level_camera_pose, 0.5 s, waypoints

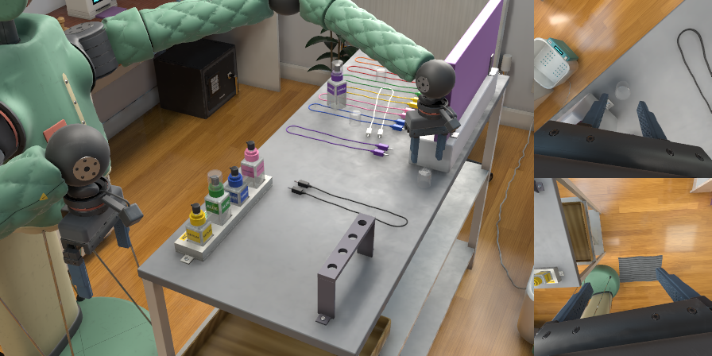R -289 711 783, 0 100 0, -32 0 -95, 110. L 351 912 1358, 0 100 0, -99 0 -14, 51. Base. Camera 998, -3 58 82, 100 4 0
R428678446500600500468500405110 L588728590500600500401500486051 B500500500

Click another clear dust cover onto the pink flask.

L588743589500600500401500486051
